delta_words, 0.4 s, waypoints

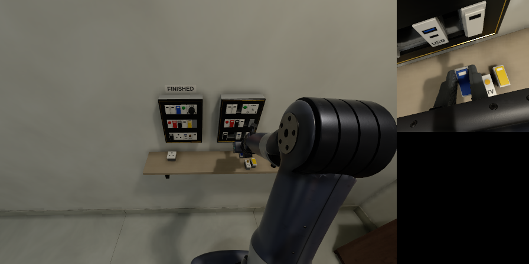R 213 549 527, 6 79 61, 100 -6 -2, 21. Base. Camera 1459, 0 64 77, 100 0 0

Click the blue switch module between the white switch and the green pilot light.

R left 12 up 69 near 11 tipaway 26 tipright 2 close 8 B500500500
